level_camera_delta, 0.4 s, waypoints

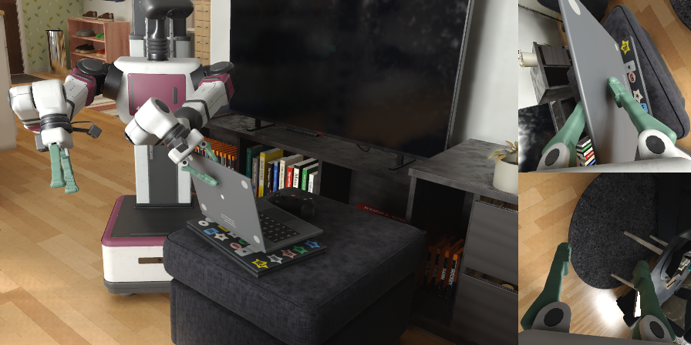R -415 433 1085, 23 87 -44, 9 -47 -88, 100. L -85 438 1180, 72 68 -13, -65 60 -48, 10. Camera 1047, 1 34 94, 100 -4 0

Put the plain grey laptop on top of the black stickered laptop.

R499499501500500500500 L473515501503504496490
